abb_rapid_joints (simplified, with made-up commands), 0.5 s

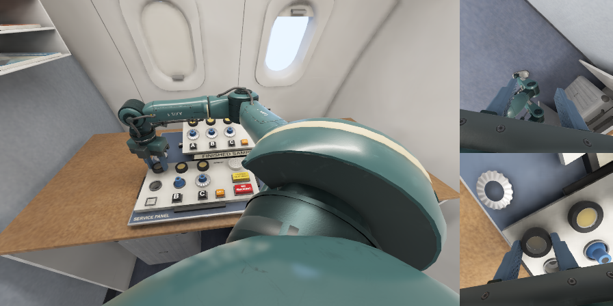R joints 80 46 -83 90 -97 90 108, 506 -246 69, 0 0 -100, -90 -43 0, 45. L joints 89 110 -70 130 -77 105 88, 239 438 196, 0 0 -100, 92 -40 0, 60. Torso joints 361. Base. Head -57 42. Camera 75 -70 476, 41 -62 -67, -83 -55 0
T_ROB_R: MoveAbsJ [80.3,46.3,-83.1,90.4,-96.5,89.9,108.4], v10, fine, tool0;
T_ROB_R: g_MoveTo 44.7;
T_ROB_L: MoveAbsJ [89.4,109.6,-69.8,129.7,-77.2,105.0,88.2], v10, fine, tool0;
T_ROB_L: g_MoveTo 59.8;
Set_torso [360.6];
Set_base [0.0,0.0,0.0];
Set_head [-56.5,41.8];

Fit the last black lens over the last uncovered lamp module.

T_ROB_R: MoveAbsJ [79.7,46.2,-83.3,90.3,-97.0,89.2,108.4], v10, fine, tool0;
T_ROB_R: g_MoveTo 34.8;
Set_base [-0.1,0.0,0.0];
